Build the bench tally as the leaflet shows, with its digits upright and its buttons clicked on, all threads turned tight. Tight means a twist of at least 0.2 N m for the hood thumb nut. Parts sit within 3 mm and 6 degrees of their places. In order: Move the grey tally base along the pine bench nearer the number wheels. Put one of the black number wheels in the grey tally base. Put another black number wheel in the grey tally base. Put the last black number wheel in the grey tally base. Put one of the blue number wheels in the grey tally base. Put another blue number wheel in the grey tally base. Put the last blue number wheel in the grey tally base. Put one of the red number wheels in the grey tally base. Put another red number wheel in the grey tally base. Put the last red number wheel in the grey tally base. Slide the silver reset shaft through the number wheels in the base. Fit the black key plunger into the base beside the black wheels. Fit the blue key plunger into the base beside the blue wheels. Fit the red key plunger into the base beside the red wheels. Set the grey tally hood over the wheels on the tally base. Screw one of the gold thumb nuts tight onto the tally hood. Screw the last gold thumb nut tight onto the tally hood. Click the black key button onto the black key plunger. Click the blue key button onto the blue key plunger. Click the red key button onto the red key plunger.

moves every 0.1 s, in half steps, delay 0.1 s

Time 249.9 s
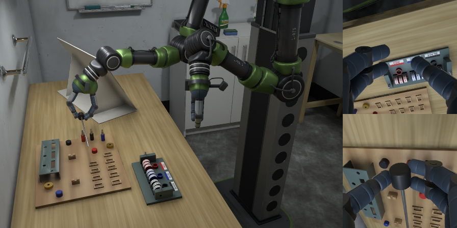C528 R412652530482595475591526532017t500483644i512517646m488518646e509609599 L517630483500600500498500400025t500522645i512480646m488479647e592614519

R561454462499488496500
R587452447501484494500
R612464439503480491500
R630484440502478489500
R642504452504478487500
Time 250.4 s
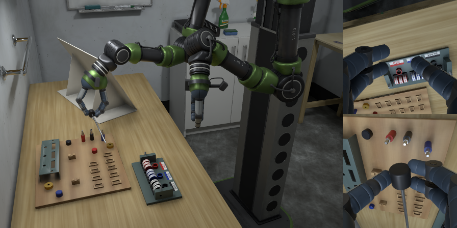C528 R430645520488596474588522542017t500483644i512517646m488518646e515611598 L517630483500600500498500400025t500522645i512480646m488479647e592614519

R645520472504480485500
R639530510505488483500
R625538546507496481500
R590540589507508481500
R554542617507520481500
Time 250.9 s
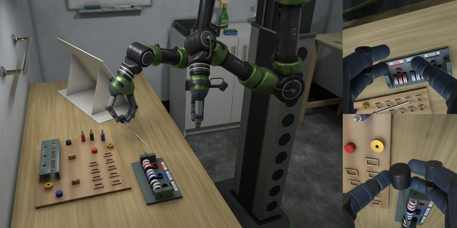C528 R454650520500597477587512549017t500483644i512517646m488518646e524613604 L517630483500600500498500400025t500522645i512480646m488479647e592614519

R521556626505526483500
R501570617506528485500
R494574588504522489500
R494566560503516493500
R497546533
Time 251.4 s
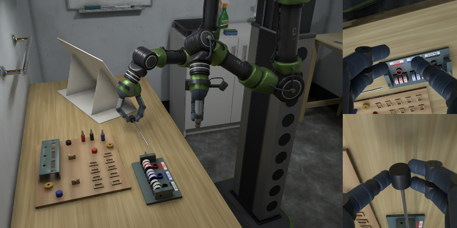C528 R457663543507598480594500534017t500483644i512517646m488518646e535615617 L517630483500600500498500400025t500522645i512480646m488479647e592614519

R499526518
R501512508
Rt500519492i500480491m500480491
hold
hold
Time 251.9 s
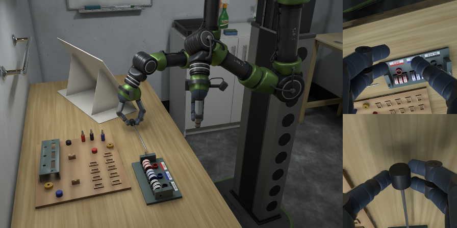C528 R457667545507598480595500532017t500483644i512517645m488517646e536615618 L517630483500600500498500400025t500522645i512480646m488479647e592614519

hold
R500502498500502500500
R497504494
R497508492
R497508492
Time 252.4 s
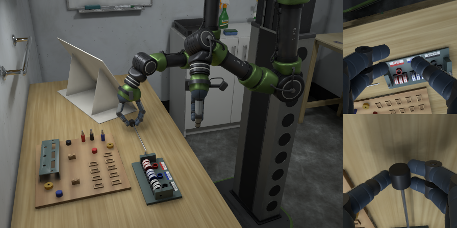C528 R457668544507598481595500531017t500483644i512517645m488517646e535615617 L517630483500600500498500400025t500522645i512480646m488479647e592614519

R497510492500502500500
R496510490
R496510490
R496510490
R498508490
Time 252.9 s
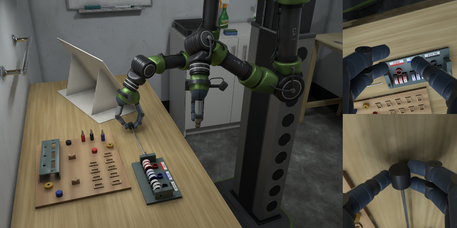C528 R456670543507598481595500531017t500483644i512517645m488517646e534615616 L517630483500600500498500400025t500522645i512480646m488479647e592614519

R500504490
R504502487
R506500487
R506498487
R506498487
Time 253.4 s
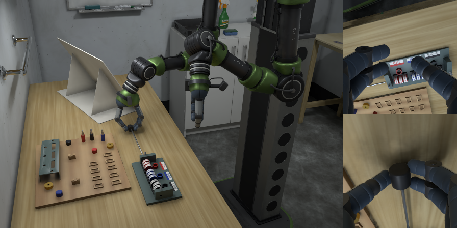C528 R456671540506598481595500531017t500483644i512517645m488517646e533615615 L517630483500600500498500400025t500522645i512480646m488479647e592614519

R506498487
R508498487
R508498487
R506498487
R506500487
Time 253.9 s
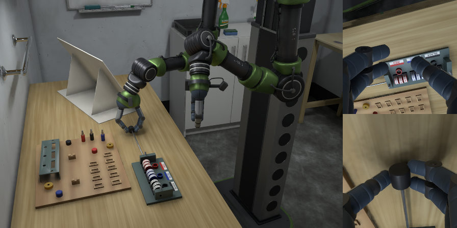C528 R457671537507598481595500531017t500483644i512517645m488517646e532615614 L517630483500600500498500400025t500522645i512480646m488479647e592614519

R506500485
R506498485
R506498485
R506498487
R506498487
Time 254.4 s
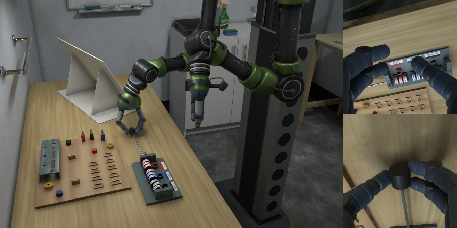C528 R458671534507598481595500531017t500483644i512517645m488517646e531614613 L517630483500600500498500400025t500522645i512480646m488479647e592614519

R506498487
R506498487
R508498487
R508498487
R506500487
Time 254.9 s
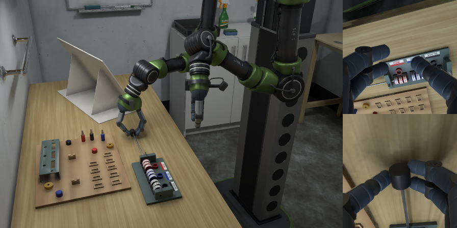C528 R459671531507598481595500531017t500483644i512517645m488517646e530614611 L517630483500600500498500400025t500522645i512480646m488479647e592614519

R506500487
R506498485
R506498485
R506498485
R506498487
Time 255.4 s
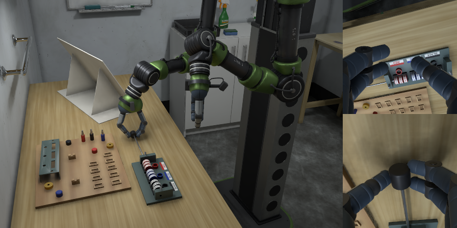C528 R460671528507598481595500531017t500483644i512517645m488517646e529614610 L517630483500600500498500400025t500522645i512480646m488479647e592614519

R506498487
R506498487
R508498487
R508500487
R506500487t500519493i500480491m500480491
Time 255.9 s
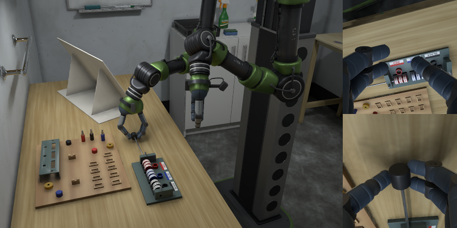C528 R461671525507598481595500531017t500483644i512517645m488517646e529614609 L517630483500600500498500400025t500522645i512480646m488479647e592614519

R506498487
R506498487
R506498487
R506498487
R506498487t500521491i500482492
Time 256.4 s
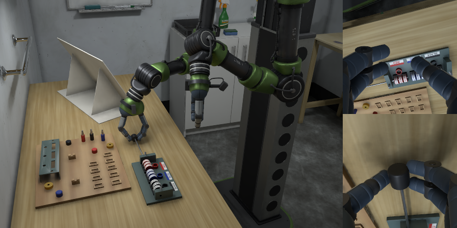C528 R462671522506598481595500531017t500482645i512516645m488516645e528614607 L517630483500600500498500400025t500522645i512480646m488479647e592614519

R506498487
R506500487
R506498487
R506498485
R508498485
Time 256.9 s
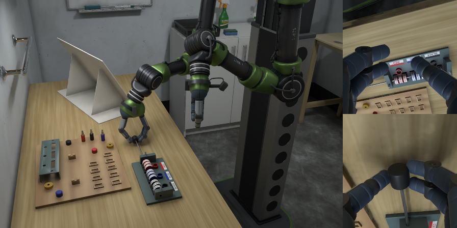C528 R463671519507598481595500531017t500482645i512516645m488516645e527614605 L517630483500600500498500400025t500522645i512480646m488479647e592614519

R508498485
R506498487
R506498487
R506500487
R506500487
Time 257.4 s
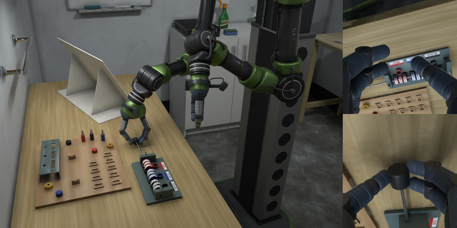C528 R464671516507598481595500531017t500482645i512516645m488516645e526613604 L517630483500600500498500400025t500522645i512480646m488479647e592614519

R506498487
R506498487
R506498487
R506498487
R506498487
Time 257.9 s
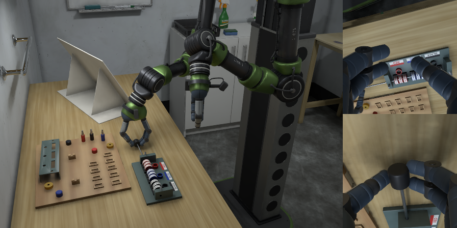C528 R465671513507598481595500531017t500482645i512516645m488516645e525613602 L517630483500600500498500400025t500522645i512480646m488479647e592614519

R506498487
R506498487
R506498487
R506498487
R506498487
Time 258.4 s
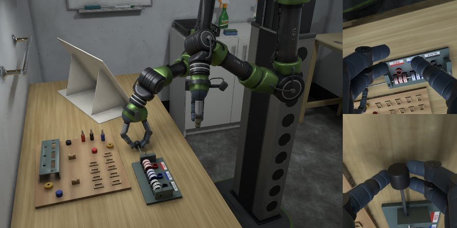C528 R466671510507598481595500531017t500482645i512516645m488516645e525612600 L517630483500600500498500400025t500522645i512480646m488479647e592614519

R506498487
R506500487
R506500487
R506498487
R508498487t500522491i500482493m500482493
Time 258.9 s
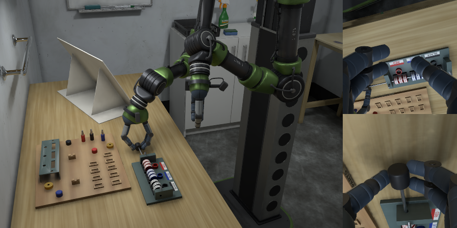C528 R467671507507598481595500531017t500482645i512516645m488516645e524612598 L517630483500600500498500400025t500522645i512480646m488479647e592614519

R508498485
R506498485
R507496483
R501498504i500481492
R501496506t500521491i500479491m500491497
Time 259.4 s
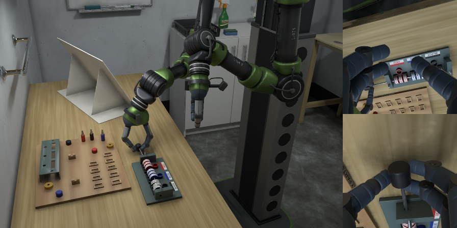C528 R467671506507598481595500530013t500483645i512516645m488509643e524612597 L516630483500600500498500400025t500522645i512480646m488479647e592614519

hold
hold
hold
hold
hold
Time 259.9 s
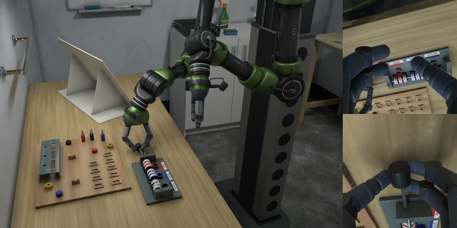C528 R467671506506598480595500530013t500483645i512516645m488510644e524612597 L517630483500600500498500400025t500522645i512480646m488479647e592614519

hold
hold
hold
R502498502i500479490m500492496
R504498499
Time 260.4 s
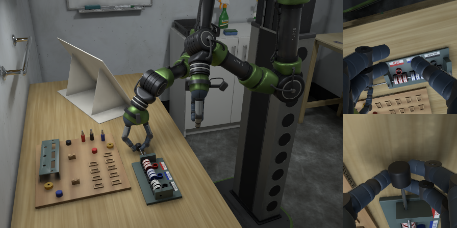C528 R467671506506598481595500530013t500483645i512516645m488510644e524612597 L517630483500600500498500400025t500522645i512480646m488479647e592614519

R505498493
R506498489
R508496487t500522490m500493497
R502498502500500500500
hold
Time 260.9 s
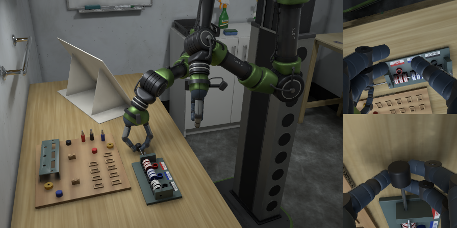C528 R468671506506598481595500530013t500483645i512516645m488509643e524612597 L516630484500600500497500400025t500522645i512480646m488479647e592614519

hold
R502498502
hold
Rm500494498
R502496502498498500500
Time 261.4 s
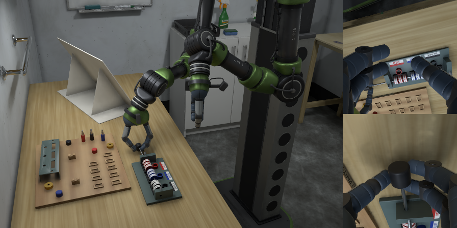C528 R467671506506598481595500530013t500483645i512516645m488510643e524612597 L517630483500600500498500400025t500522645i512480646m488479647e592614519

R501498508
R498498512
hold
hold
hold
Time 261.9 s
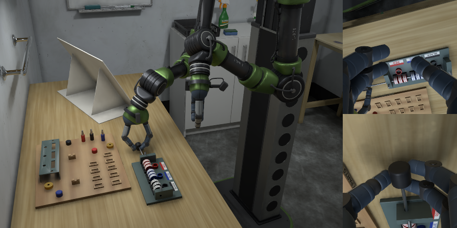C528 R467671507506598480595500530013t500484645i512517645m488510644e524612598 L517630483500600500498500400025t500522645i512480646m488479647e592614519

R503500504
hold
hold
Ri500478490m500494498
hold
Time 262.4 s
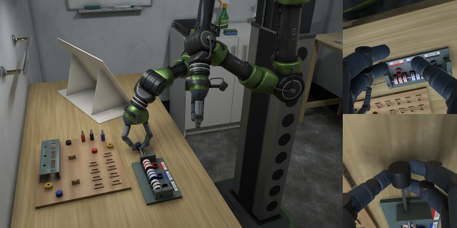C528 R467671508506598480595500530013t500484645i512517645m488510644e524612598 L517630483500600500498500400025t500522645i512480646m488479647e592614519

hold
R504498499
R505498493
R506498489
R508498487
R508498487
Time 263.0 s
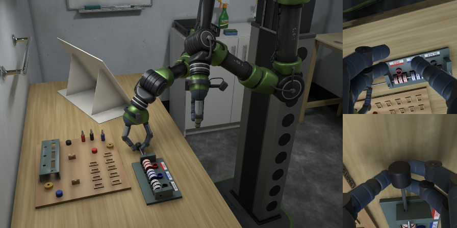C528 R467671506506598481595500530013t500484645i512517645m488510644e524612597 L517630483500600500498500400025t500522645i512480646m488479647e592614519

R508498487
R508498485
R508498485
R508498487
R508498487i500477489m500495499
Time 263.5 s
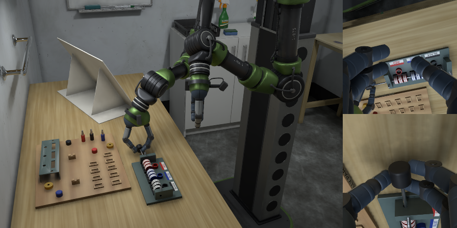C528 R469671503506598481595500530013t500484645i512517645m488510644e523611595 L517630483500600500498500400025t500522645i512480646m488479647e592614519

R508498487
R508498485
R508498485
R508498487
R506498487
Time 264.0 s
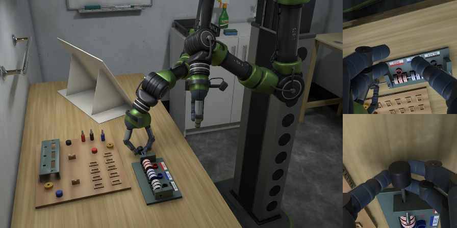C528 R470671501506598480595500530013t500484645i512517645m488510645e523611593 L517630483500600500498500400025t500522645i512480646m488479647e592614519

R506498487
R506498487
R508496485
R509496482
R509496482
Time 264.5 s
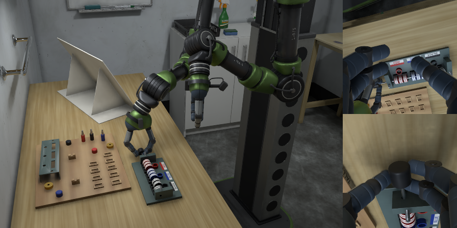C528 R470671498506598481595500530013t500483645i512517645m488510645e522610591 L517630483500600500498500400025t500522645i512480646m488479647e592614519

R501498504
hold
hold
hold
hold
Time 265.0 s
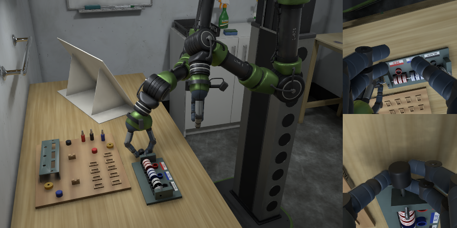C528 R471671498506598480595500530013t500483645i512517645m488510645e522610591 L517630483500600500498500400025t500522645i512480646m488479647e592614519

hold
hold
hold
hold
R500494502
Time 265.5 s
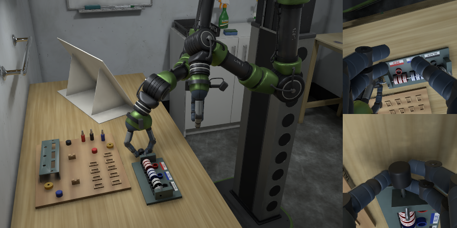C528 R470671498506598480595500530013t500484645i512517645m488510645e522610591 L517630483500600500498500400025t500522645i512480646m488479647e592614519

hold
R502492498500500502500
R505494493
R506494489
R508494485
